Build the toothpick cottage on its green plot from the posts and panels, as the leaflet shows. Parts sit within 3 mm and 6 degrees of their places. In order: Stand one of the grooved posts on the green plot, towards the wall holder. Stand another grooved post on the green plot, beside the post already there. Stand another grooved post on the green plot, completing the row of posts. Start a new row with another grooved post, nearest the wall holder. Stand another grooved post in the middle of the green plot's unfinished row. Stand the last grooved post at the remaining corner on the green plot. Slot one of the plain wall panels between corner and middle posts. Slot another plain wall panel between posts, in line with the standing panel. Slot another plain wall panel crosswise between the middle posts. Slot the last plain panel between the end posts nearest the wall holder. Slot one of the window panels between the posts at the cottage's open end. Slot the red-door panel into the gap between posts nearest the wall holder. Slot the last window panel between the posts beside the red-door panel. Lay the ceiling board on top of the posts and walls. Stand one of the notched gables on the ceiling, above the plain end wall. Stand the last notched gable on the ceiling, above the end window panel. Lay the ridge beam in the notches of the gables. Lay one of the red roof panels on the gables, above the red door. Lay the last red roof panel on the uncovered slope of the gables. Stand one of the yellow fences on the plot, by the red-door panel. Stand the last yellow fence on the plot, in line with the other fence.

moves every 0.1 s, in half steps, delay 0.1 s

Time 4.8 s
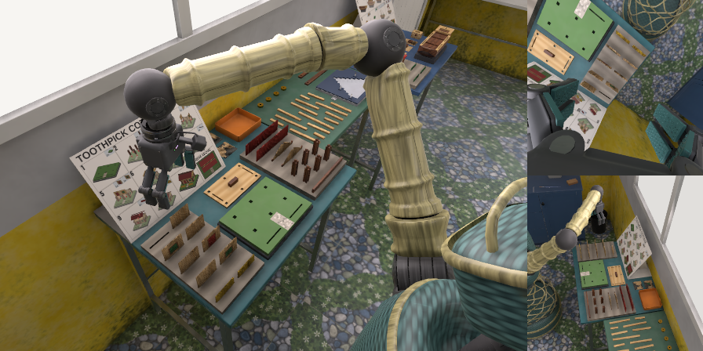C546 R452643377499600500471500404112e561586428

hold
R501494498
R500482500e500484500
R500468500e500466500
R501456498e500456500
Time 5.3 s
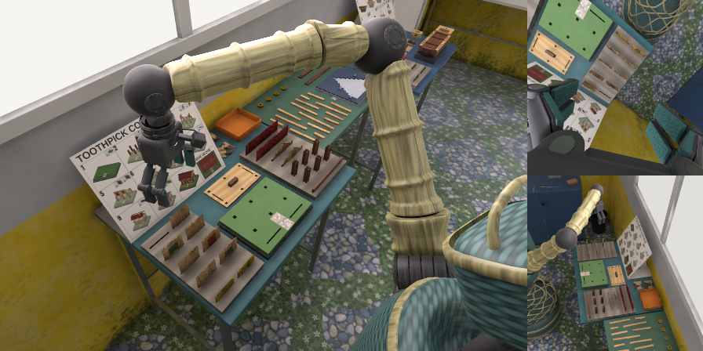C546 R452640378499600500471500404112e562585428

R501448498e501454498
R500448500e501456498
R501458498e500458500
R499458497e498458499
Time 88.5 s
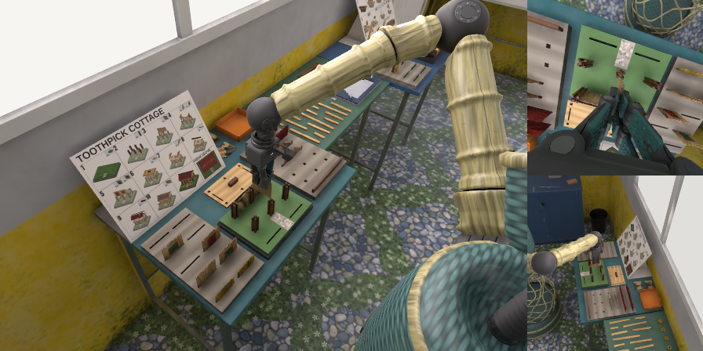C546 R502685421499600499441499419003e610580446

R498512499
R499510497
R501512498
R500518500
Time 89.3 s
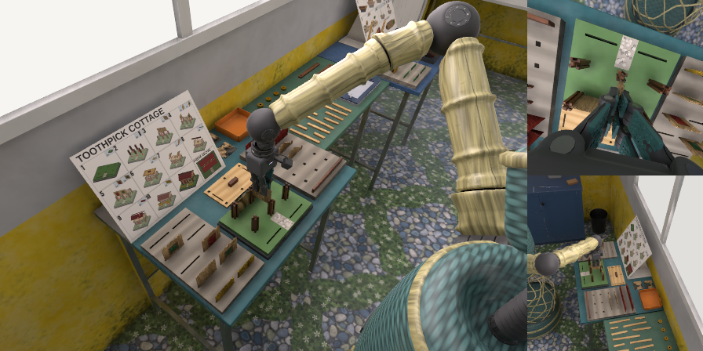C546 R502694422499600499441499419003e607583448

R499532497e488512505
R500526500
R500520500
R500514500
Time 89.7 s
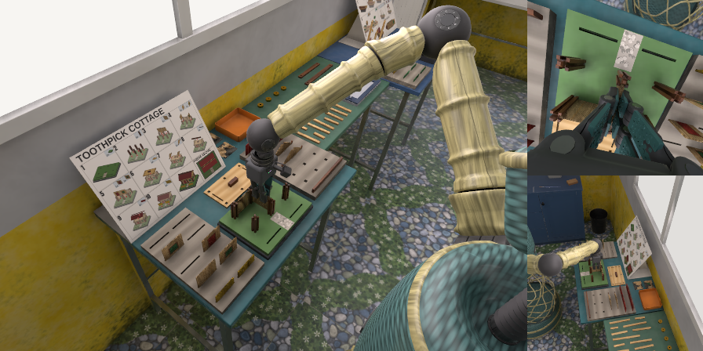C546 R501701422499600499441499419003e604586449

R498506499
hold
R500502500
hold
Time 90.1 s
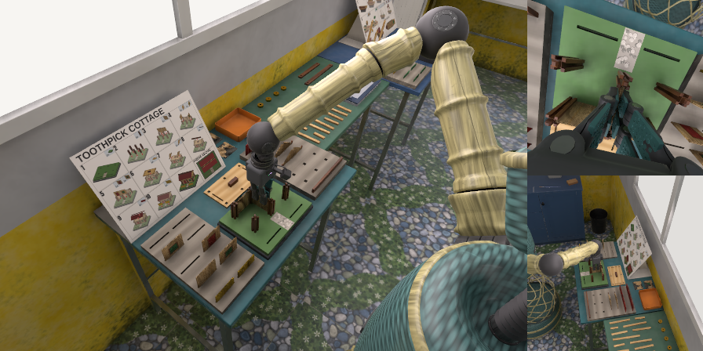C546 R501703422499600500441499419003e603586449

R500502500500500500511
hold
hold
hold
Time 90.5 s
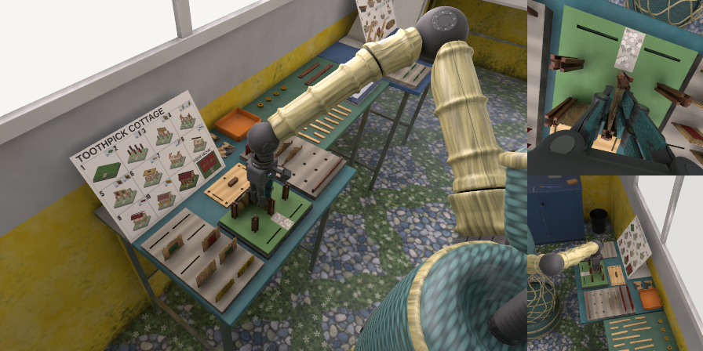C546 R501704422499600500441499419017e603586449

hold
hold
hold
R498480499
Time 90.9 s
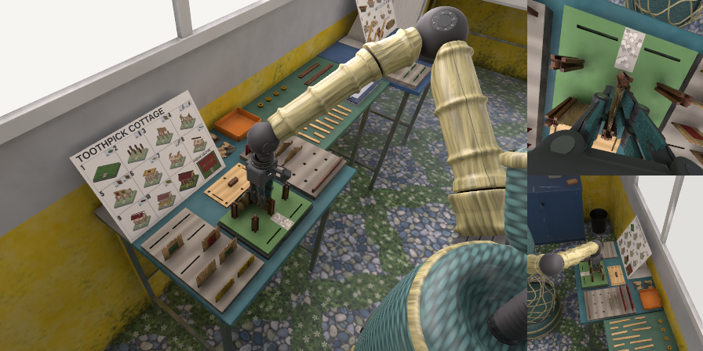C546 R501704422499600500441499419017e603586449

R499460497500500500505
R495456488500496500500e510486494
R485462475500490500500e496492494
R471472455500476500500e472492489
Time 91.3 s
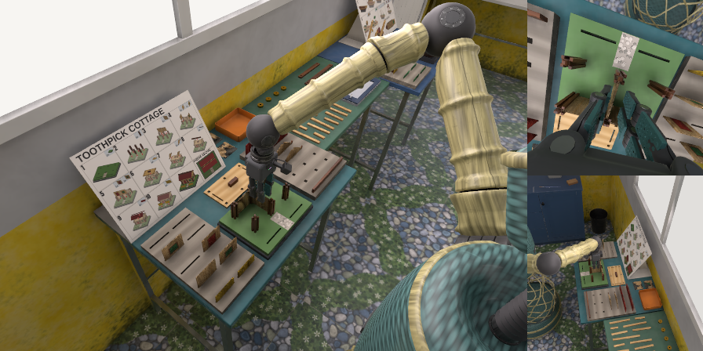C546 R501697421499600500442499419022e605583448

R459478433500462500500e452494485
R456484423500450500500e442498487
R456490423500444500500e439504488
R457494428500440500500e438510490
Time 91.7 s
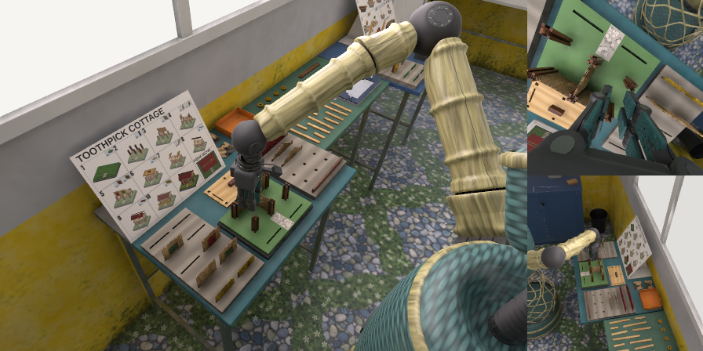C546 R492691405499600500471499404022e595582445

R457496428500438500500e440516491
R457498428500436500500e438518490
R457500428500436500500e435518486
R457502428500436500500e435520486
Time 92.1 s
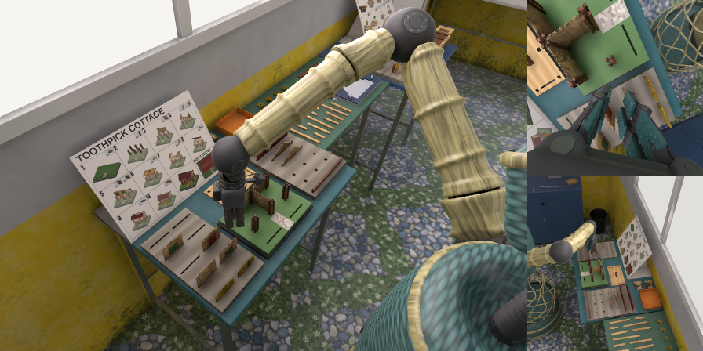C546 R482690389500600500519500402022e581585442

R458506426499436502500
R456510427499440502500
R456512427500444500500e429524476
R458518426500452500500e431528477
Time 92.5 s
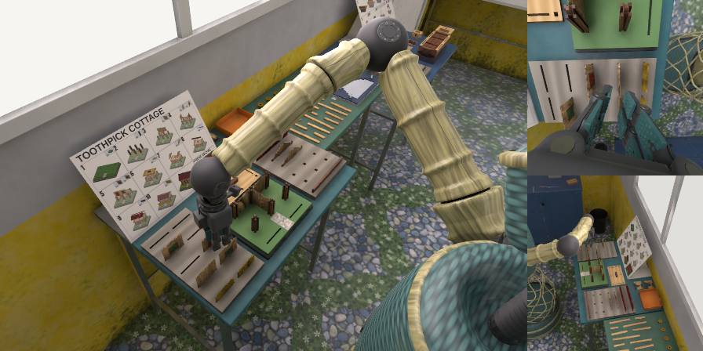C546 R473692373499600500562501422022e566588438

R463522435499462502500e437526474
R474528454499476502500
R485528472500488500500
R495522488
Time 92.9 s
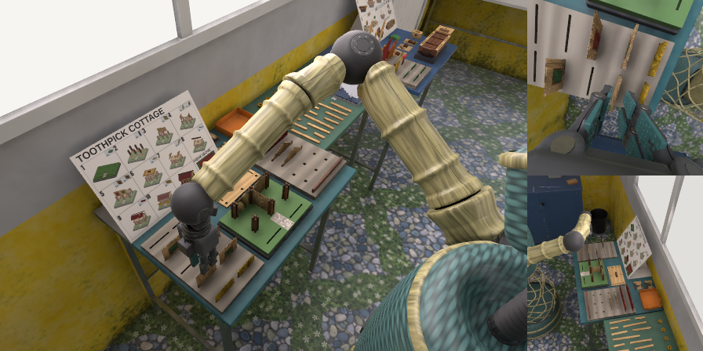C546 R465697361499600501580501440022e552594432

R497512496
R500506500499500502500
hold
hold
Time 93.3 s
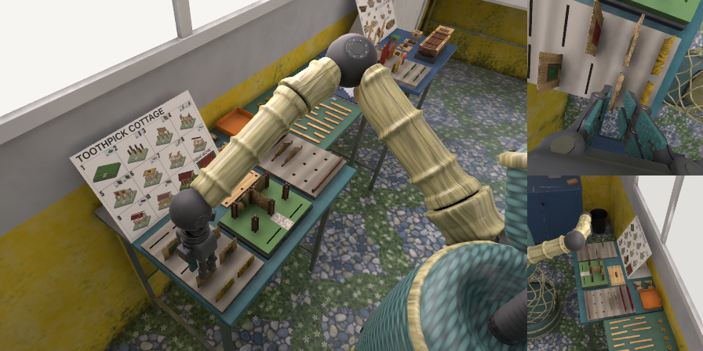C546 R465700360499600500581501441022e550595431

R500500500
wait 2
R501508498
R499516497
R499524497e491516505
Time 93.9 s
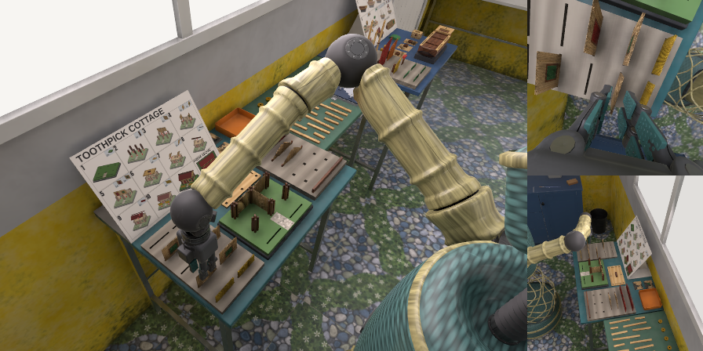C546 R465701360499600500581501441022e550596431

R500528500
R502528501
R500520500
R498512499
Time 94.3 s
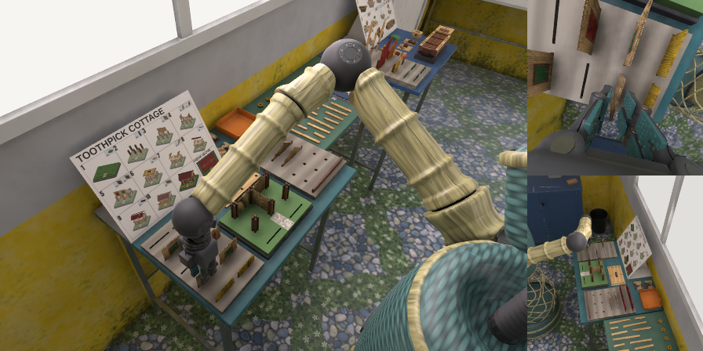C546 R465707360499600500580501441022e547599431

R498508499
hold
hold
R501500498500500500478
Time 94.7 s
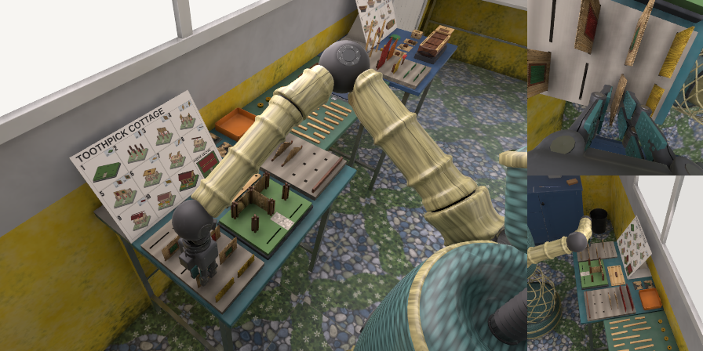C546 R465709360499600500580501441022e547599431

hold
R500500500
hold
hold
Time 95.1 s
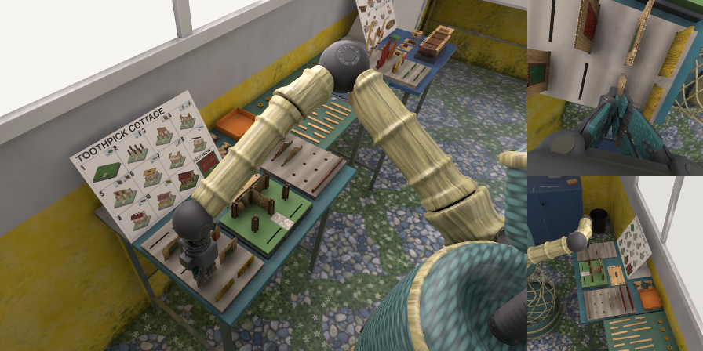C546 R465709360499600500580501441003e547599431

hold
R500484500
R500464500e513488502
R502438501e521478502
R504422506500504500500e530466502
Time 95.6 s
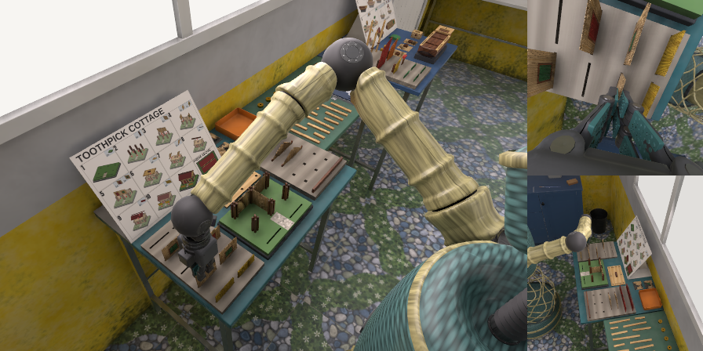C546 R465703359499600500581501441004e548598431

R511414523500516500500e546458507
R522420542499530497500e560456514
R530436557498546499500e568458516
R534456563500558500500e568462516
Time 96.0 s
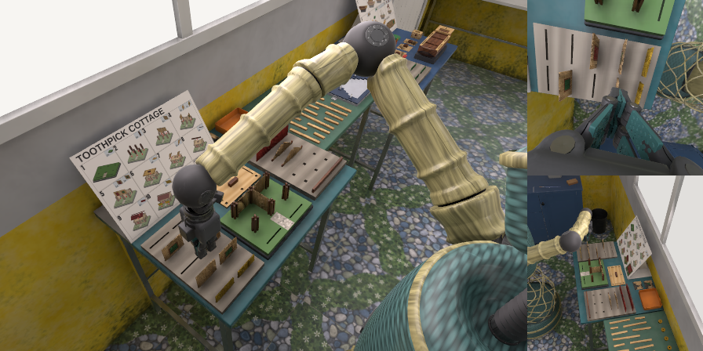C546 R468685366499600500569500428000e558589433

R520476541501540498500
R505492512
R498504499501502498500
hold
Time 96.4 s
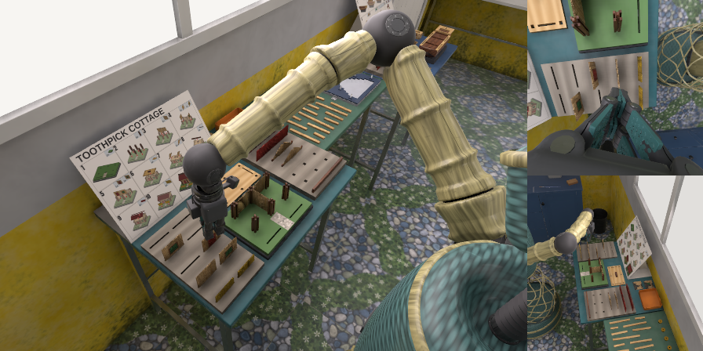C546 R472681373499600500551500414000e568584435

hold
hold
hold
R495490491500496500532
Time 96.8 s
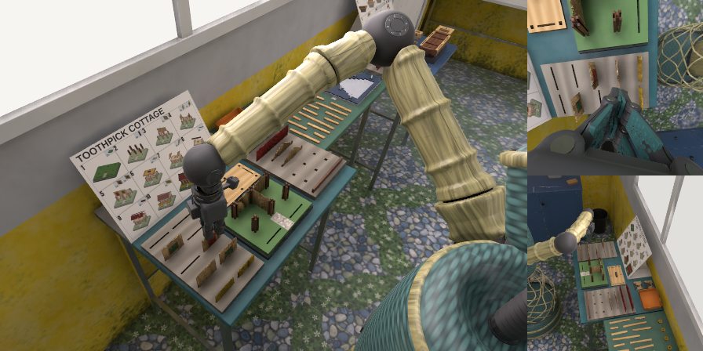C546 R472681373500600500550500414000e567584435

R492484480500488500500
R482506464500470500500
R475538452500456500500e446534491
R473564451500454500500e437546492
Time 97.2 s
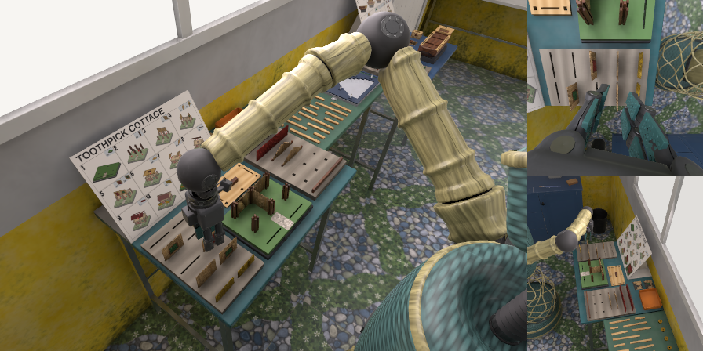C546 R469682368500600500564500423032e564584433

R478576458500462500500e442546491
R487566471499476502500e456536494
R494550486499490502500e474524498
R498532495e487516500
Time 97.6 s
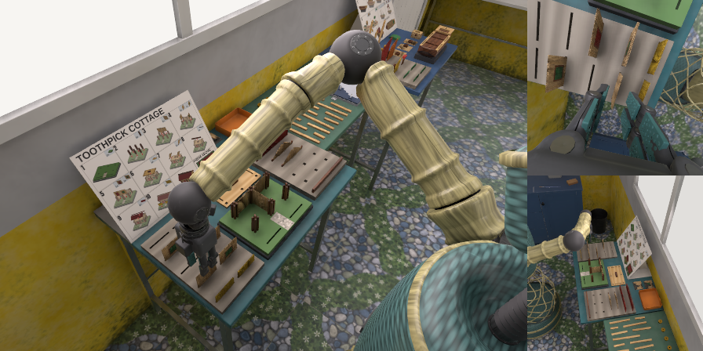C546 R465696360500600500580500440032e552594431

R501516498
R500506500
hold
R500502500
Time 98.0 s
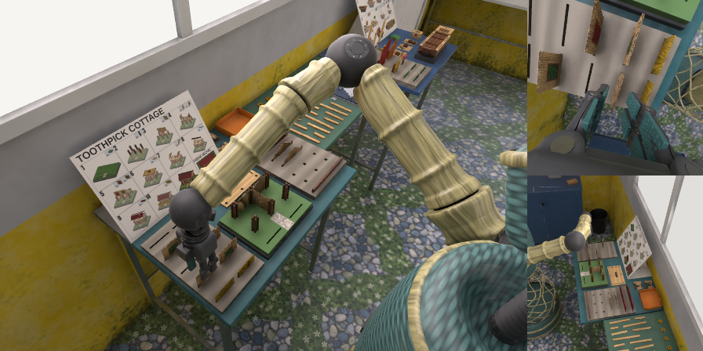C546 R465700360499600500580500441032e550596432

hold
hold
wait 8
R504506502
R505516504
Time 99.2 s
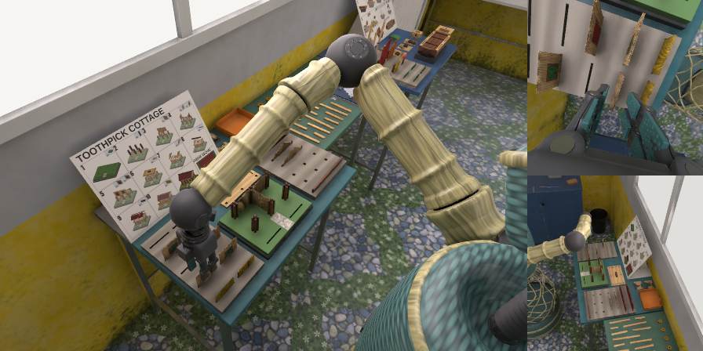C546 R465700360499600500580500441032e550596432

R503524504
R500528500
R500526500e490516502
R500522500e492514503
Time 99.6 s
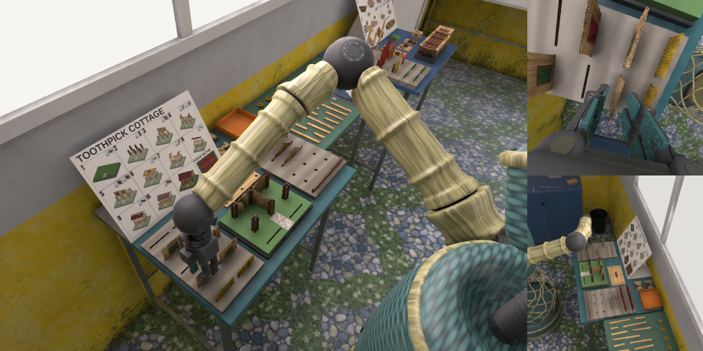C546 R465706360499600500581500441032e549598432

R500514500e496508500
R500508500e498504499
Re498502499
R500500500
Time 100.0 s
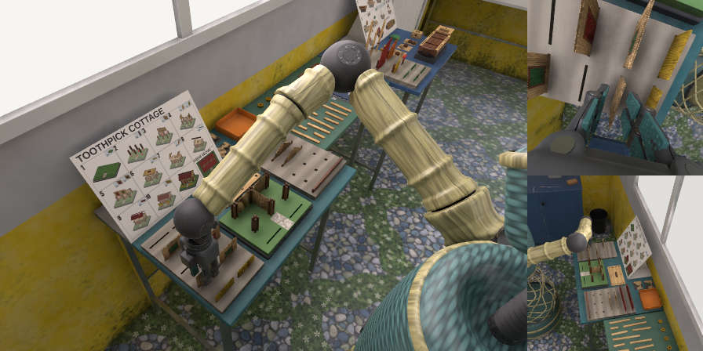C546 R465709360499600500580500441032e548600432

R501500498500500500468
hold
hold
hold
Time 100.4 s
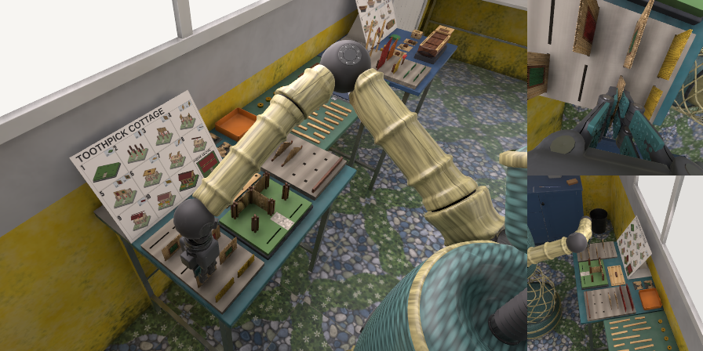C546 R465709360499600500580500441003e547600432

hold
hold
R500484500
R500464500
R500438500e519474498
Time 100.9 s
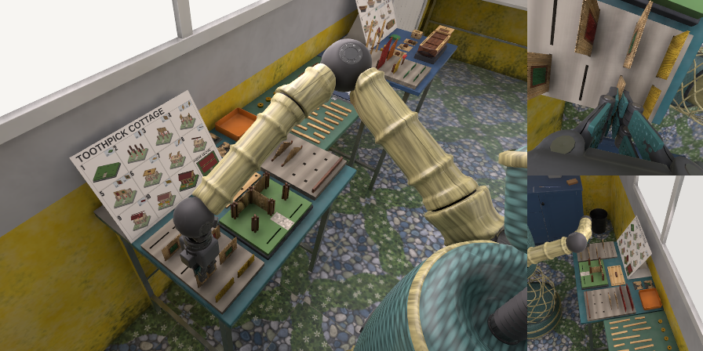C546 R465706360499600500580500441003e548599432

R502420505500504500500e529468501
R511416523500516500500e545462509
R522420542500530500500e560458514
R530436557501546498500e568458516
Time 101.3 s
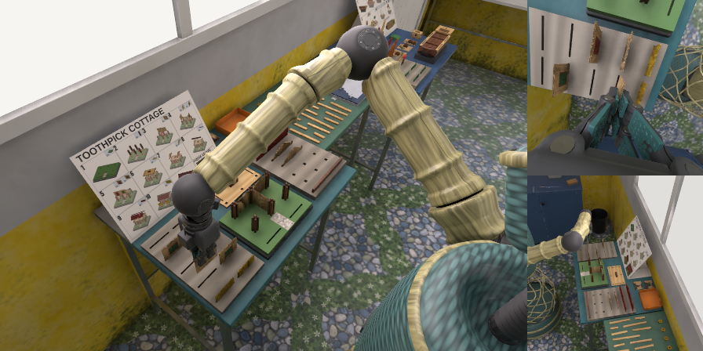C546 R467689364499600500575501434003e555591433

R534454566501560498500e569462514
R534468568501570498500e566464510
R533476565500574500500e562464506
R534484563500578500500e559466502
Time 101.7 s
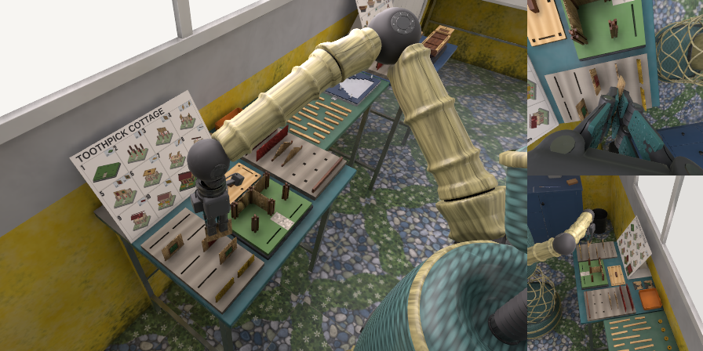C546 R475680378499600500536500407003e571583436

R534490563501578498500e555468500
R534496568501578498500e554472500
R534498568500576500500e554474500
R534504566500568500500e548480501
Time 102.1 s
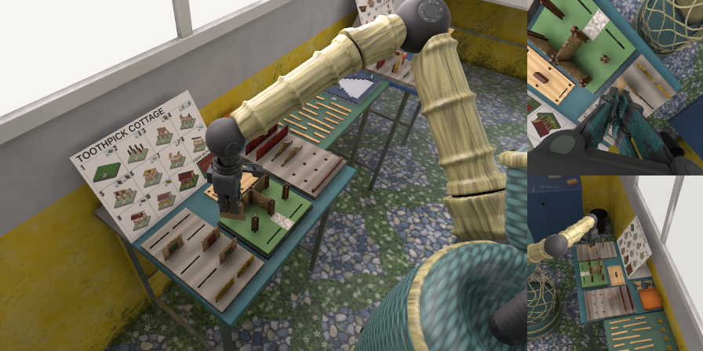C546 R482678393499600500477500403003e584576437

R532510562501556498500e540488504
R525518548501538498500e527496504
R515522532502522501500e515502505
R506518514
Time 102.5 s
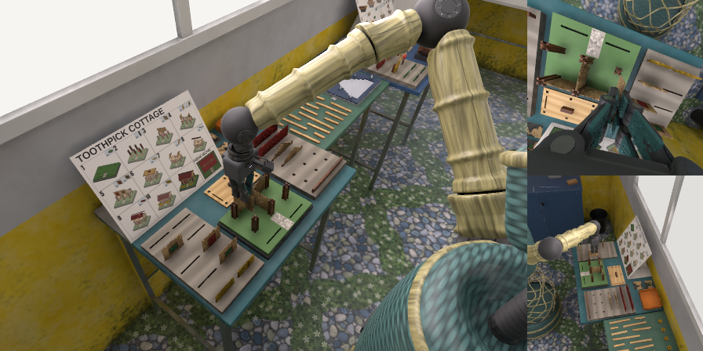C546 R488681405499600500443499418003e593574438

R503512504
R500508500501500498500
hold
hold
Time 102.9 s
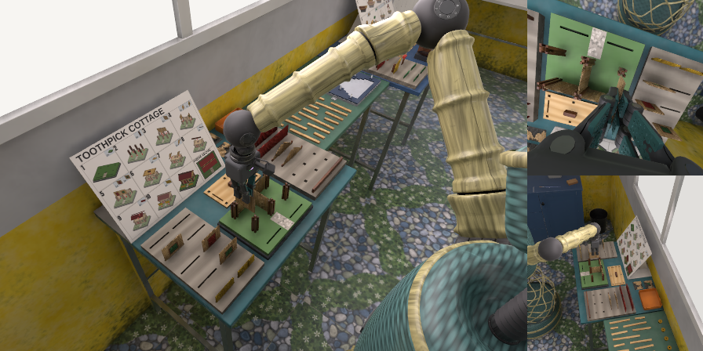C546 R489684407500600500441500419003e593574438

hold
R499506497
R499514497
R500516500
R500514500499500502500
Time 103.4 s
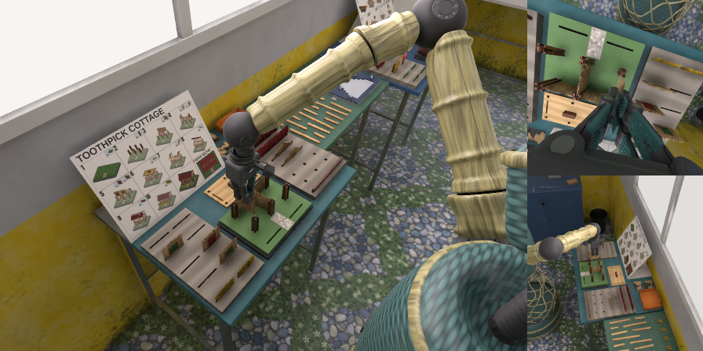C546 R489685406500600500441500419003e592574438

R501512498
R501510498
R500514500
R500520500
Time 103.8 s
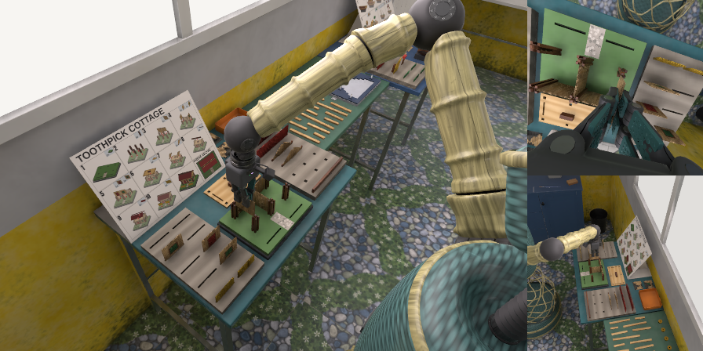C546 R489688406499600500441499419003e591575439

R500528500e488514507
R500536500e485516508
R500540500e481516506
R499538497e482514505
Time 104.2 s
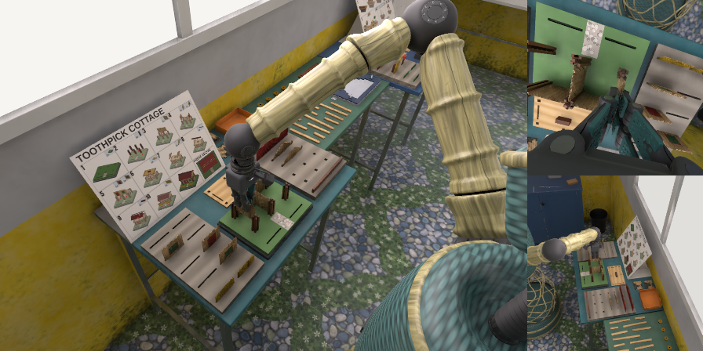C546 R489694407499600500441500419003e589578440

R501532498e485512504
R500526500e489510504
R500518500
R500514500
